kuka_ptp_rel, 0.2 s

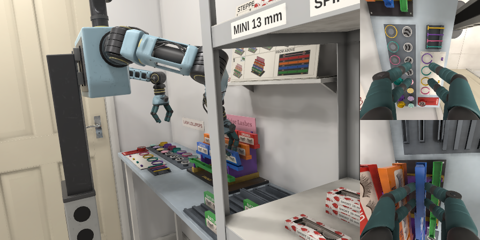R joints 67 45 -99 103 -127 64 69, 467 -170 147, 24 0 -97, -97 0 -24, 11, tips 19 -13 131, 19 14 131, -19 14 130, -19 -13 130. L joints 75 78 -94 126 -104 76 -130, 368 294 245, 1 0 -100, -100 -1 -1, 32, tips 19 24 131, 19 -24 132, -19 -25 132, -19 24 131. Torso joints 902. Base. Camera -145 -1118 451, 39 91 -14, 91 -41 -9

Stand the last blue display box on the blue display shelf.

R: PTP_REL {A1 -0.58, A2 -0.21, A3 -0.63, A4 -0.90, A5 -0.68, A6 -1.65, A7 0.09}
R: GRIP(0.0)
L: GRIP(31.5)
